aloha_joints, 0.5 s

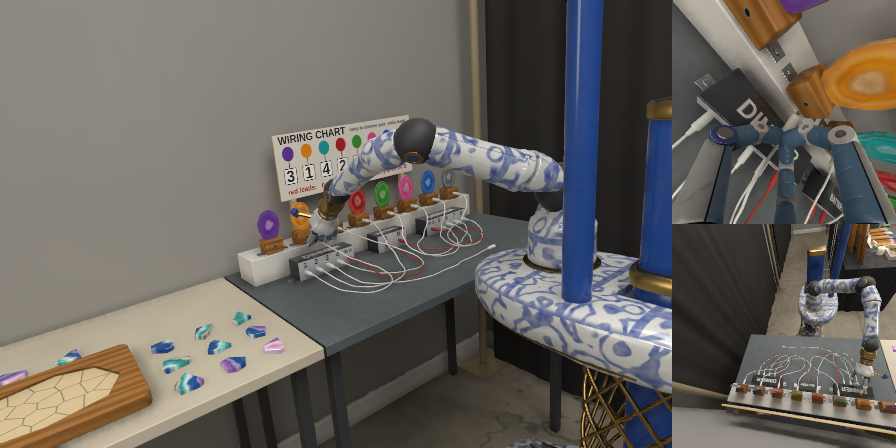R joints -62 62 -53 83 45 16 71, 704 263 928, 71 -6 -70, 27 -90 35, 0, tips 0 -8 134, 5 3 131, -7 7 135. Torso joints 543. Base. Camera -491 943 1347, 81 -52 -26, -56 -82 -11
[-1.083, 1.088, -0.918, 1.448, 0.777, 0.284, 1.238, 0.00, 0.000, -0.008, 0.134, 0.005, 0.003, 0.131, -0.007, 0.007, 0.135, 0.543, 0.000, 0.000, 0.000]

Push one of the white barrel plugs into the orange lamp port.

[-1.046, 1.110, -0.917, 1.391, 0.775, 0.309, 1.241, 0.04, 0.000, 0.007, 0.121, -0.010, -0.006, 0.117, 0.012, -0.007, 0.115, 0.543, 0.000, 0.000, 0.000]
